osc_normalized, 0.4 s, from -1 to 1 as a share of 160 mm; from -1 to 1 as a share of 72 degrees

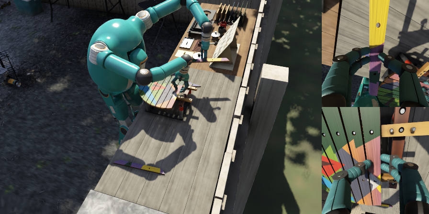R 437 21 900, -17 -3 -99, 97 19 -17, 18, tips 0 -17 143, 12 19 146, -12 19 146. L 462 337 955, 1 -4 -100, 54 -84 4, 16, tips 0 15 143, 12 -18 146, -12 -18 146. Base. Camera 1133 -1282 2134, -39 61 -69, 85 52 -2

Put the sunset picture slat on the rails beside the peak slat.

[0.003, -0.009, 0.129, 0.000, 0.000, 0.000, 0.41, 0.000, -0.068, 0.012, 0.000, 0.046, 0.001, 0.000, 0.046, 0.001, 0.000, -0.006, -0.001, 0.000, 0.000, -0.004, 0.99, 0.000, 0.000, 0.000, 0.000, 0.000, 0.000, 0.000, 0.000, 0.000, 0.000, 0.000, 0.000]
